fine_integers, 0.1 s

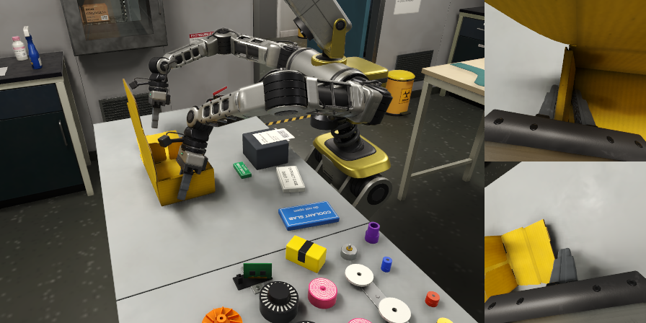R 542 -312 48, 26 27 -93, 1 -96 -28, 0. L 541 116 29, 41 24 -88, 0 -97 -26, 27. Base. Camera 659 970 623, -28 -81 -51, -94 34 -2
54244,-31202,4830,-28349,420,-3756,0,54074,11590,2892,-28233,753,-6004,2657,0,0,0

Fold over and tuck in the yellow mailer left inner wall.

54647,-30905,4129,-28342,296,-3737,0,54216,11806,2075,-28150,731,-6260,2645,-16,-2,-2
